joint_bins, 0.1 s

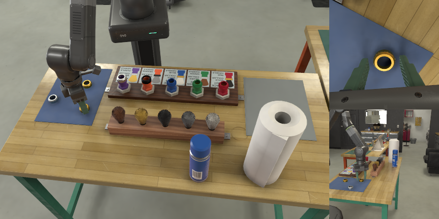R joints 18 56 88 0 36 -128, 520 -214 797, 0 0 -100, 94 35 0, 50. Torso joints 482. Camera 1212 88 1566, -64 -1 -77, 6 100 -6

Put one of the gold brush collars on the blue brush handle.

128 129 128 128 127 128 66 128
